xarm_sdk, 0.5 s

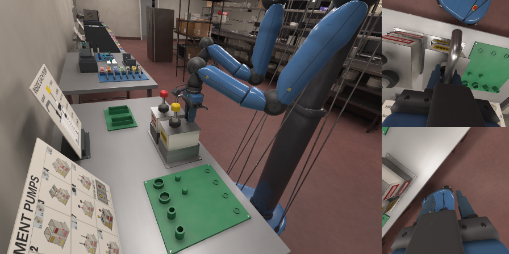R 373 -340 224, 15 -6 -99, -35 -94 1, 54. L 458 24 183, 4 1 -100, -32 95 0, 26. Base. Camera 591 757 589, -17 -84 -52, -99 14 9
right.set_servo_cartesian([373.4, -340.1, 224.0, 179.6, -9.3, -20.2])
right.set_gripper_position(485)
left.set_servo_cartesian([457.7, 23.6, 183.3, -179.9, 2.5, -161.4])
left.set_gripper_position(231)
base.move(0.0, 0.0, 0.0)

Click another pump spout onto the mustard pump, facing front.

right.set_servo_cartesian([372.5, -340.1, 224.0, 179.6, -9.3, -20.1])
left.set_servo_cartesian([456.9, 23.7, 180.1, -179.9, 2.8, -161.5])
left.set_gripper_position(0)
